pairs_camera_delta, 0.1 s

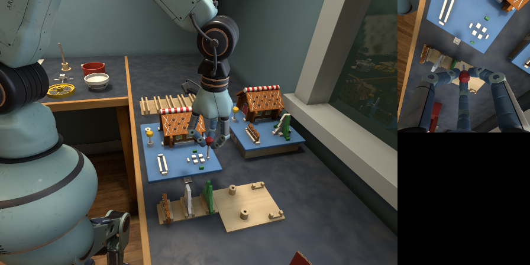R 27 22 603, -5 81 58, 96 -12 25, 16, tips 0 -16 146, 16 9 146, -13 7 146. Base. Camera 532, 5 -81 -58

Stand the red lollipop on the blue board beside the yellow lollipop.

position x=-40 y=-31 z=+33 rotation rx=+0.3 ry=-0.3 rz=+0.4 grip=-15 thumb thumb_x=+0 thumb_y=+10 thumb_z=-4 index index_x=-13 index_y=-8 index_z=-7 middle middle_x=+13 middle_y=-7 middle_z=-7
